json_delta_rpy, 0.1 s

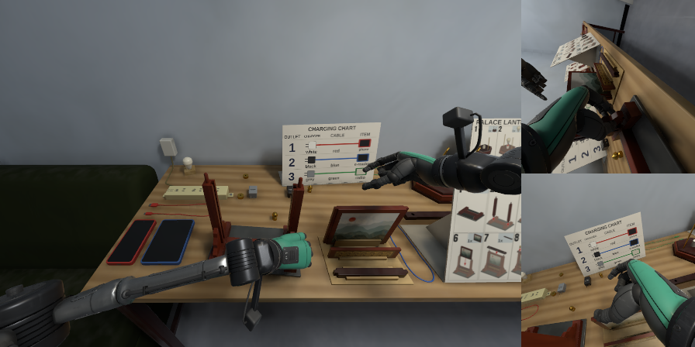R 506 -268 1057, 28 68 -67, 90 -43 -6, 46, tips 15 5 125, 15 88 125, 7 44 74, -10 40 66, -21 39 60. L 419 -85 869, 66 -7 -75, 7 100 -3, 7, tips 15 -35 124, 24 -56 126, 6 -57 125, -10 -43 56, -22 -42 51. Base. Head 0 30. Camera 136 0 1334, 81 0 -59, 0 -100 0

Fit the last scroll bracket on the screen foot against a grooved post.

{"left": {"position": {"x": 0.0, "y": 0.0, "z": -1.5}, "grip": 0.00}}
